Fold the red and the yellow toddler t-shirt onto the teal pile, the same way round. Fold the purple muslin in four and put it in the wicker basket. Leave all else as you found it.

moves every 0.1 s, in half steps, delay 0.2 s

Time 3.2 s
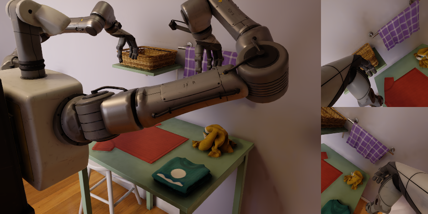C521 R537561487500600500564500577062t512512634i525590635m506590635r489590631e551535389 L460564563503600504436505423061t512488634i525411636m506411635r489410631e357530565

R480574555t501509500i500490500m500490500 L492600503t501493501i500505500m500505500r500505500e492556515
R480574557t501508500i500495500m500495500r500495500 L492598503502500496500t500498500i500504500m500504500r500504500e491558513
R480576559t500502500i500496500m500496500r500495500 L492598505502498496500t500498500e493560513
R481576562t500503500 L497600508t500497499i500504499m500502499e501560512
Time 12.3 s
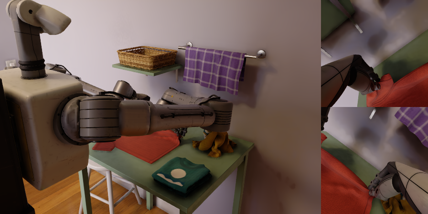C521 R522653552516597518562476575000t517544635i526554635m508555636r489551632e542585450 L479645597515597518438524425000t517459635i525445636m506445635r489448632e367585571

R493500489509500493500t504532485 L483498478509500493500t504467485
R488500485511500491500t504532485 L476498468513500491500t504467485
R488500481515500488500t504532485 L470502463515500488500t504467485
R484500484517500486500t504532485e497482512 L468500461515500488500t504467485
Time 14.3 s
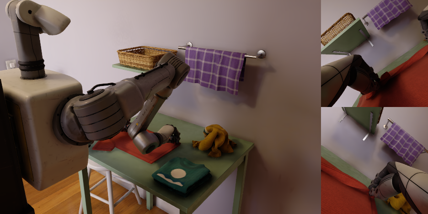C521 R514657542542574552547433557000t517544635i525555635m508555636r489551632e508557485 L457656571543574552453567443000t517458635i525445636m506445636r489448632e345611559

Rt504532485 Lt504467485
Rt504532485 Lt504467485
Rt504532485 Lt504467485
Rt504532485 Lt504467485
Rt504531486i496484493m498490495r500501500 Lt504468485i495519491
R500498496498498502500t502519491i498493496m498497497r500507500 L500496498t502480492i498509496m500501498r500493501
R500496496496498502500t499498498i501511501m499511500r500518502 L500494496498500502500t499502498i500491500m500489500r500484501
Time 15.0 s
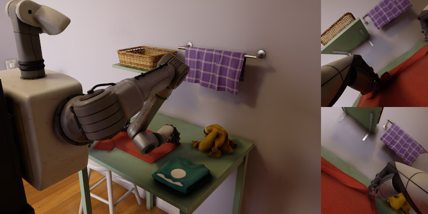C521 R514657542543574551547433557000t517544635i525555635m508555636r489551632e507558485 L457656571543574551453567443000t517458635i525445636m506445636r489448632e345611559

R500494496496500502500t498485499i501515500m500516499r500521501 L498494496496500504500t497517500i499485500m500484500r500479501
R497494494t497481500i500514499m500513499r500512499 L498494496496500502500t497520500i499481500m500487499r500487499
R498494496496500504500t497485501i500510499m500510500r500507498 L500494496496500502500i499484499m500487500r500492498
R500494496496500504500t499495501 L500494496496500502500t499505499i499492499m500493500r500494499
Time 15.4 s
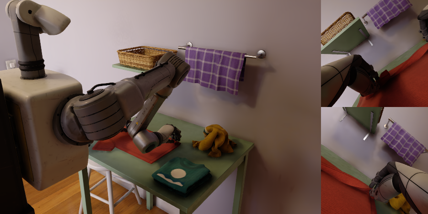C521 R513657542542576550548435559007t517541633i525564636m506565635r489567633e508556485 L457656570541576550452565442009t517461634i526437636m506435635r489433633e344610559

R500494496496500502500i500502500m500502500 L500494496496500504500i500498500
R500494496496500502500t500501500 L500494496
L500494496
Lt500500501
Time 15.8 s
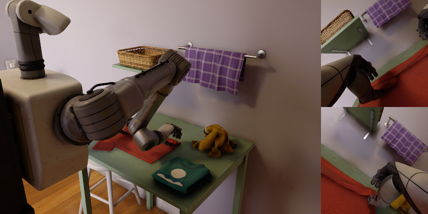C521 R513656541540578548549437560031t515527635i525574635m506574635r489574631e508554484 L456655570540578548450562440036t514475634i525422635m506424635r489424631e344609560

R500498496
hold
hold
Le495514490
Le481544470
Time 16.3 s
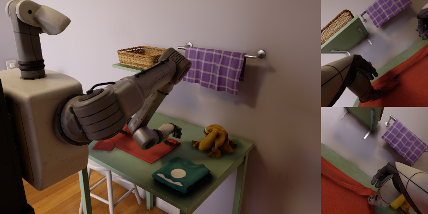C521 R513656541539579547550438561030t515528634i525574635m506573635r489574631e509553484 L456655570539578548450562440036t514476634i525423636m506424635r489423631e344609560

Le471570453
L500498496500500500500e472580443
R500498498 Le477582434
Le482582428
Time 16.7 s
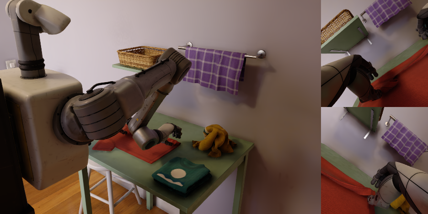C521 R513656541539579547550438561030t515528634i525574635m506573635r489574631e509553484 L456655570539579548450562439036t514475635i525423636m506424635r489423631e340617555

Le489582423
Le497582418
Le504580413
Le514578408
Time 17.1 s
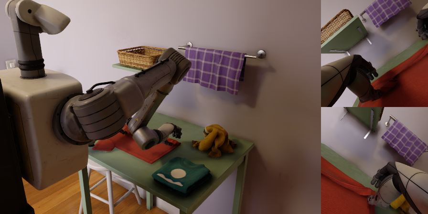C521 R513656541539579547550438561030t515528634i525574635m506573635r489574631e509553484 L456655570539579547449561439036t514475635i525423636m506424635r489423631e336634540

Le523574403
Le531568402
Le541560401
Le546552404
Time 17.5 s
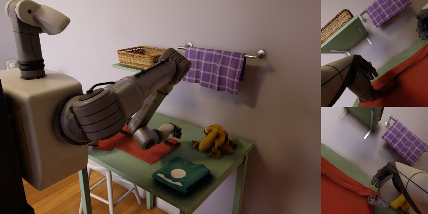C521 R513656541539579547550438561030t515528634i525574635m506573635r489574631e509553484 L456655570539579547449561439036t514475635i525423636m506424635r489423631e339650521

R495498492496500502500 L493500491498500502500e530530440
R490498485493500507500 L486500481493500507500
R483496478489500511500 L479498472489500509500
R477494470485500514500 L474498465485498512500
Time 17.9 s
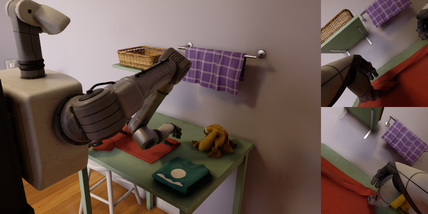C521 R513656540539580547550439561030t515528634i525574635m506573635r489574631e509553484 L456655569539580546449561439036t514475635i525423636m506424635r489423631e346660503

R474494467483500514500 L469498459483500514500
R474494467481500514500 L469498457482500516500
R474492467481500514500 L469494459482500516500
R474488467483500514500 L470488463484500516500
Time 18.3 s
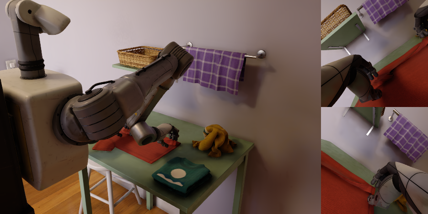C521 R508655536533586540555449566030t515528634i525574635m506573635r489574631e510547482 L451655563533586540446552434036t514475635i525423636m506424635r489423631e343659503

R472484465483500514500 L470482463483500514500e501492524
R474478467483500514500 L472478463483500514500e507492525
R474476465483500514500 L472476463483500514500
R474478465483500514500 L474476465485500514500
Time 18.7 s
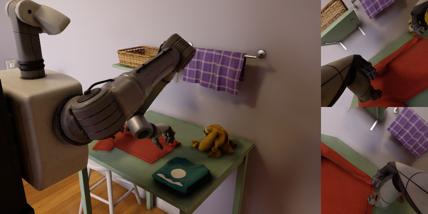C521 R502654528524593528559463572030t515528634i525574635m506573635r489574631e512540479 L444654555523593528441537428036t514475635i525423636m506424635r489423631e341658506

R477486470487500511500 L479482470487500511500e542518481
R481494478489500509500 L485490475489500509500e573540430
R486498479491500507500 L490490481493500507500e623554372
R485498477493500507500 L486496479493498509500e670544328
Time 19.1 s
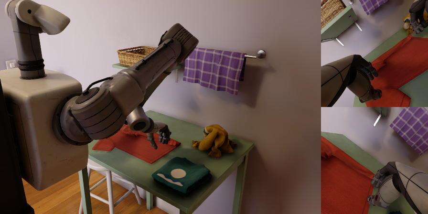C521 R496650520514598516562479575030t515528634i525574635m506573635r489574631e513532476 L437650547514598516438522425036t514475635i525423636m506424635r489423631e345659506

R481502472491500509500 L479506472491498511500e691514320
R476508466487500511500 L483508476491500509500e636492380
R481506478491500507500 L493504489e559490455
hold
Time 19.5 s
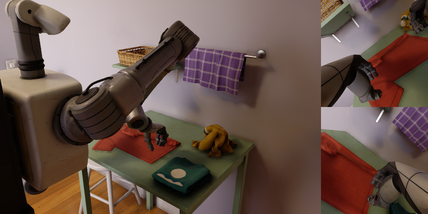C521 R493650516509599511563486576030t515528634i525574635m506573635r489574631e513530474 L434650543510599511437514424036t514475635i525423636m506424635r489423631e376667474

R496500498
hold
hold
hold
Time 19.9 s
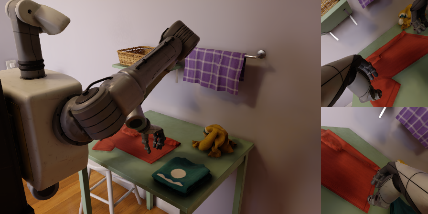C521 R489651513505600505564493577030t515528634i525574635m506573635r489574631e513530474 L432651541507599508436510424036t514475635i525423636m506424635r489423631e383665468

R500500500e500500502 L500500498e496494496
Re501500506 Le491488491
Re501500508 Le486482485
Re501500508 Le484480484
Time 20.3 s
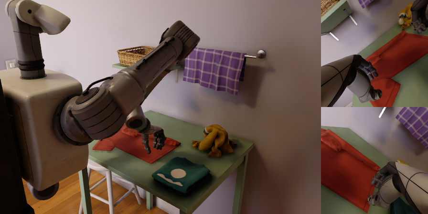C521 R489652512505600505564493577030t515528634i525574635m506573635r489574631e513530475 L432651541507599508436510424036t514475635i525423636m506424635r489423631e383665468

Re503502510 Le484476482
Re503502510 Le482470480
Re503500512 Le479466476
Re501502512 Le477462476
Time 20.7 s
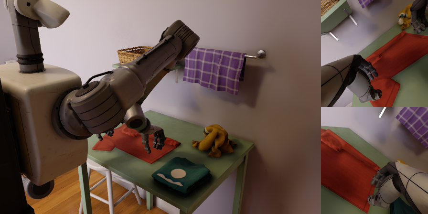C521 R489652513505600505564493577030t515528634i525574635m506573635r489574631e513530476 L432651541507599508436510424036t514475635i525423636m506424635r489423631e380661464

Re501500512 Le477460476
Re501500510 Le477458476
R500500498e501500510 L500500498e479456478
Re501502510 Le482456480
